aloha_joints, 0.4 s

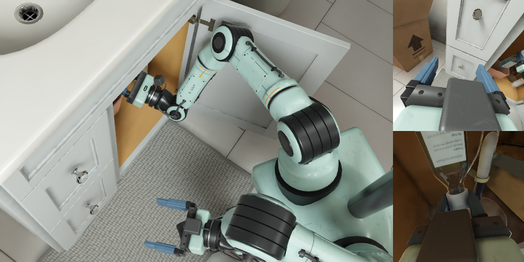R joints 85 79 37 88 128 89 -28, 251 -619 446, 75 -63 22, 66 75 -10, 46. L joints -53 65 -15 136 12 -90 -7, 273 -139 529, 79 -53 -29, -56 -83 0, 93. Torso joints 42. Camera 384 41 1500, -27 -35 -90, -93 35 14
[-0.925, 1.127, -0.270, 2.374, 0.212, -1.570, -0.124, 0.99, 1.491, 1.372, 0.647, 1.544, 2.228, 1.551, -0.483, 0.49, 0.042]

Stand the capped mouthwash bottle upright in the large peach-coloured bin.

[-0.925, 1.127, -0.270, 2.374, 0.211, -1.571, -0.124, 0.99, 1.441, 1.398, 0.648, 1.415, 2.294, 1.374, -0.403, 0.43, 0.042]
